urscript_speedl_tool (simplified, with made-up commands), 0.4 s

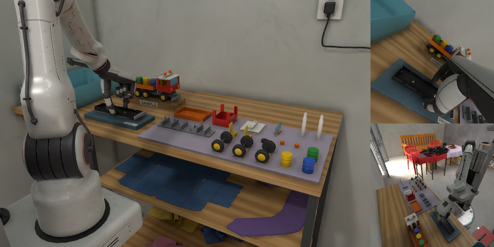R -279 413 1126, 1 100 1, 51 -1 86, 31, tips 21 30 177, 21 100 178, 9 64 89, -14 61 80, -31 59 72. Base. Camera 465, -1 40 92, 100 3 0

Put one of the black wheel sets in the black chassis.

speedl(in_tool([-0.018, -0.002, -0.035, 0.00, 0.00, 0.00]), a=5)
rq_move(188)
set_thumb([0.000, -0.009, 0.000])
set_index([0.000, 0.016, 0.000])
set_middle([0.000, -0.002, 0.021])
set_ring([0.001, -0.005, 0.020])
set_little([0.000, -0.006, 0.018])
set_base([0.000, 0.000, 0.000])
